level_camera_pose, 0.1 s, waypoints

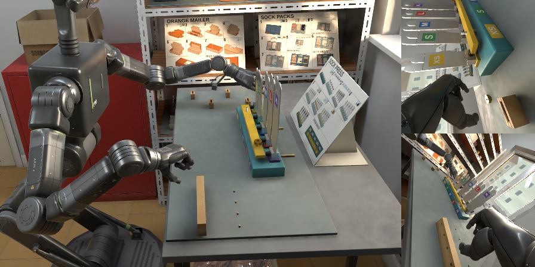R -76 654 954, 40 89 21, 56 -42 71, 22, tips 15 21 124, 15 73 126, 6 43 74, -10 40 66, -22 39 59. L 242 714 1667, 75 59 28, -40 8 91, 35, tips 15 -12 124, 15 -81 125, 6 -44 74, -10 -40 66, -22 -39 59. Base. Camera 807, -2 48 87, 100 4 0
R481664488540589521556458571022t500500500i500500500m500500500r500500500l500500500 L560678667575559528460508591035t500500500i500500500m500500500r500500500l500500500 B500500500

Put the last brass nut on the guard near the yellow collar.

R481664488539590521557459571022r500500499l501499500 L573684667564566538449501586036m500500499r500500499l500500499
